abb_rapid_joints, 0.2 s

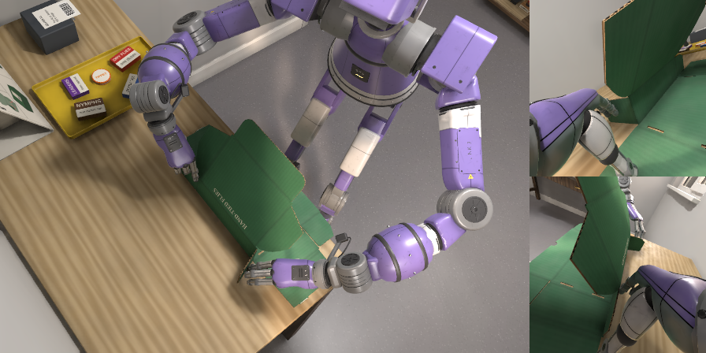R joints 62 47 -25 94 81 -89 -35, 476 -244 82, -21 -4 -98, 44 89 -13, 68, tips 15 -12 123, 16 97 126, 6 44 75, -10 40 66. L joints 81 42 -69 78 111 -36 -43, 576 87 33, 1 -39 -92, -60 73 -31, 90, tips 17 3 125, 21 -98 126, 3 -106 124, -13 -101 122. Torso joints 406. Base. Camera 998 166 1201, -47 -17 -87, -54 83 13
T_ROB_R: MoveAbsJ [61.6,46.9,-24.7,94.2,80.8,-89.5,-35.2], vmax, fine, tool0;
T_ROB_R: g_MoveTo 67.7;
T_ROB_R: Set_thumb [15.1,-12.2,122.8];
T_ROB_R: Set_index [15.9,97.3,126.0];
T_ROB_R: Set_middle [6.1,43.7,74.6];
T_ROB_R: Set_ring [-9.8,40.2,66.3];
T_ROB_L: MoveAbsJ [80.7,41.8,-69.2,77.7,111.3,-35.7,-42.8], vmax, fine, tool0;
T_ROB_L: g_MoveTo 89.8;
T_ROB_L: Set_thumb [16.5,2.6,124.9];
T_ROB_L: Set_index [20.7,-98.2,125.5];
T_ROB_L: Set_middle [3.4,-106.1,124.2];
T_ROB_L: Set_ring [-12.7,-101.0,122.1];
Set_torso [405.7];
Set_base [0.0,0.0,0.0];

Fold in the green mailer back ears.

T_ROB_R: MoveAbsJ [61.9,46.7,-24.9,94.1,80.7,-89.7,-35.1], vmax, fine, tool0;
T_ROB_R: Set_thumb [15.0,-12.1,123.2];
T_ROB_R: Set_index [15.9,98.3,125.0];
T_ROB_R: Set_ring [-9.8,40.2,66.0];
T_ROB_L: MoveAbsJ [78.2,41.4,-67.8,76.8,112.9,-35.0,-46.1], vmax, fine, tool0;
T_ROB_L: g_MoveTo 96.0;
T_ROB_L: Set_thumb [10.5,25.7,116.2];
T_ROB_L: Set_index [20.7,-106.2,123.5];
T_ROB_L: Set_middle [4.4,-103.1,125.2];
T_ROB_L: Set_ring [-12.6,-103.4,122.0];
Set_base [-0.1,0.0,0.0];
